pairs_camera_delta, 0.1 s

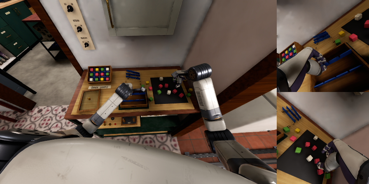R 258 -60 644, 0 58 81, -4 -81 58, 21, tips 15 21 124, 16 72 125, 6 44 75, -10 40 66, -21 39 59. L -59 11 712, 6 53 85, 9 84 -53, 0, tips 15 -39 124, 24 -53 126, 6 -53 125, -10 -42 56, -22 -41 51. Base. Camera 643, 0 -58 -81

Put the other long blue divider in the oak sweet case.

R: position x=+0 y=+0 z=+0 grip=-1 thumb thumb_x=+0 thumb_y=+0 thumb_z=+0 index index_x=+0 index_y=+0 index_z=+0 middle middle_x=+0 middle_y=+0 middle_z=+0 ring ring_x=+0 ring_y=+0 ring_z=+0 little little_x=+0 little_y=+0 little_z=+0 | L: position x=+0 y=+3 z=+3 rotation rx=+0.0 ry=+0.0 rz=+0.0 thumb thumb_x=+1 thumb_y=-9 thumb_z=-3 index index_x=-1 index_y=+4 index_z=-2 middle middle_x=+0 middle_y=+4 middle_z=-2 ring ring_x=+0 ring_y=+0 ring_z=+1 little little_x=+0 little_y=+0 little_z=+0 | base forward=+0 left=+0 turn_left=+0.0
